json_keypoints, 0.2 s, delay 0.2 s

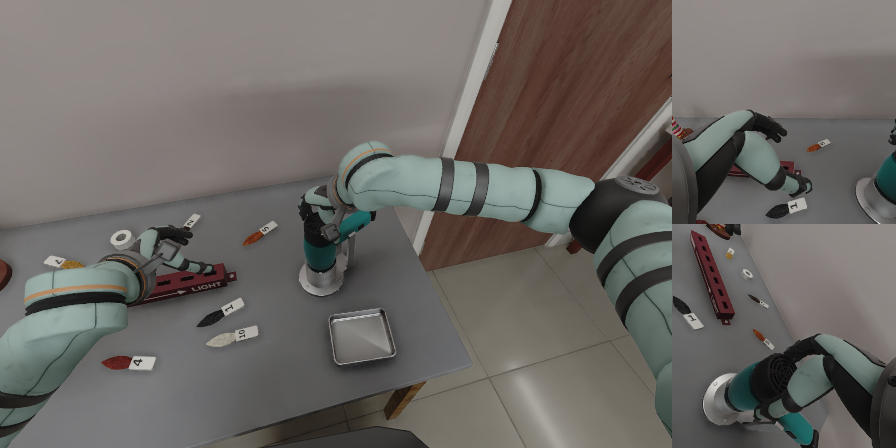R 500 -52 183, -1 0 -100, 83 56 -1, 69, tips 13 -2 105, 18 80 105, 3 80 105. L 442 152 227, 35 -54 -77, -84 -54 0, 64, tips 12 -1 104, 18 -78 105, 3 -78 105. Base. Camera 118 -13 644, 64 -11 -76, -16 -99 1
{"right": {"points": [501.0, -51.0, 302.9, 463.1, -76.5, 183.2, 537.3, -26.6, 182.5], "thumb": [12.8, -1.8, 104.6], "index": [18.1, 80.4, 105.4], "middle": [3.3, 80.0, 105.5]}, "left": {"points": [400.7, 217.1, 318.6, 406.6, 129.6, 226.5, 477.6, 174.8, 226.7], "thumb": [12.3, -0.9, 104.2], "index": [17.8, -77.8, 105.3], "middle": [3.5, -77.6, 105.4]}, "base": [0.0, 0.0, 0.000]}

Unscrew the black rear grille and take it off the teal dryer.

{"right": {"points": [503.0, -50.1, 303.7, 459.6, -36.8, 183.9, 544.8, -63.7, 183.4], "thumb": [12.9, -1.7, 104.6], "index": [18.1, 81.0, 105.4], "middle": [3.3, 80.2, 105.5]}, "left": {"points": [400.9, 217.7, 318.4, 406.7, 130.0, 226.4, 478.0, 175.4, 226.5], "thumb": [12.4, -0.3, 104.7], "index": [17.7, -77.5, 105.7], "middle": [3.5, -77.5, 105.3]}}
